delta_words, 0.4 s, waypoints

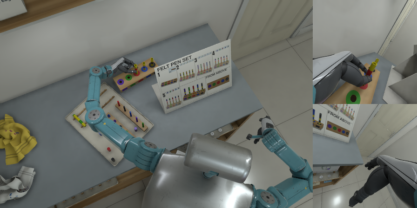R 501 1247 369, 0 100 0, 39 0 92, 96, tips 15 -12 123, 21 106 124, 4 106 125. L -115 1295 737, 89 42 -15, -17 1 -99, 3, tips 15 -34 124, 16 -59 125, 7 -44 64. Base. Camera 1384, 0 93 38, 100 0 0

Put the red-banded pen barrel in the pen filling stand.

L down 17 close 3t501492498i501508497m500500500
